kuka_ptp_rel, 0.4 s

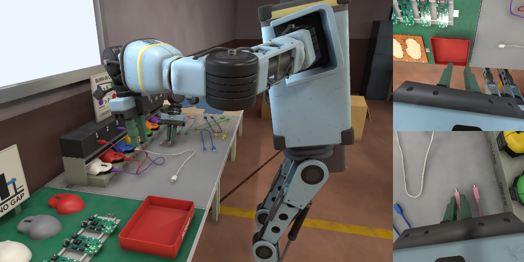R joints 59 22 -65 69 72 -66 -51, 512 -82 25, 2 42 -91, 100 -5 0, 10. L joints 81 70 -68 99 87 -102 19, 406 443 247, -15 2 -99, -17 -99 0, 28. Torso joints 506. Base. Camera 83 1078 526, 24 -91 -35, -97 -25 -1

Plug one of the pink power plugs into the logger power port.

R: PTP_REL {A1 3.21, A2 6.85, A3 1.52, A4 11.58, A5 0.86, A6 -4.45, A7 11.57}
R: GRIP(0.0)
L: PTP_REL {A1 -0.04, A2 -0.10, A3 -0.04, A4 -0.15, A5 -0.04, A6 0.01, A7 -0.05}
